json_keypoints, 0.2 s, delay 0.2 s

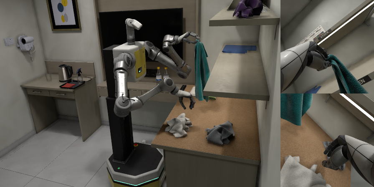R 551 -226 153, 16 6 -99, 93 33 17, 22, tips 15 32 134, 25 70 135, 7 70 136, -11 70 131. L 551 104 539, 86 -1 -51, -51 1 -86, 1, tips 19 -50 133, 25 -71 135, 6 -64 137, -11 -60 132. Base. Camera 884 -1787 887, -37 85 -36, 92 38 -7
{"right": {"points": [531.6, -233.3, 270.9, 531.3, -233.0, 149.1, 570.5, -219.0, 156.3], "thumb": [15.4, 31.5, 134.3], "index": [25.1, 70.0, 135.5], "middle": [6.7, 69.7, 135.6], "ring": [-11.2, 70.2, 131.4]}, "left": {"points": [448.4, 105.0, 599.9, 546.1, 104.4, 529.5, 556.9, 104.2, 547.5], "thumb": [18.6, -50.3, 133.2], "index": [24.8, -71.2, 135.3], "middle": [5.5, -63.8, 136.9], "ring": [-11.2, -60.4, 131.6]}, "base": [0.0, 0.0, 0.000]}

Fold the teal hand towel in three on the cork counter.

{"right": {"points": [531.5, -233.3, 271.0, 531.2, -233.0, 149.2, 570.2, -219.2, 156.4], "thumb": [15.4, 32.1, 134.1], "index": [24.9, 70.8, 135.5], "middle": [6.7, 70.4, 135.5]}, "left": {"points": [446.8, 104.7, 601.6, 545.5, 104.2, 532.5, 555.8, 104.2, 550.4], "thumb": [21.3, -77.9, 118.7], "index": [23.2, -54.0, 129.2], "middle": [5.7, -50.5, 130.9]}}
